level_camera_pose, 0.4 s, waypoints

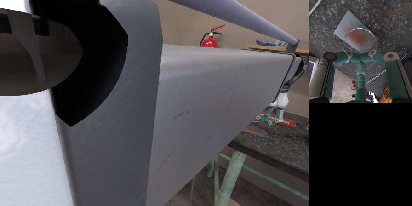R 508 286 552, 10 99 10, 95 -6 -32, 1, tips 0 -7 132, 8 3 133, -8 5 132. Camera 1154, 4 40 91, 100 -9 0
R627571388510599510595494468001t500500500i500500500m500500500

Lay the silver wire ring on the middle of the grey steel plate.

R627582388510599510595494468000t500506495i491496493m509494493
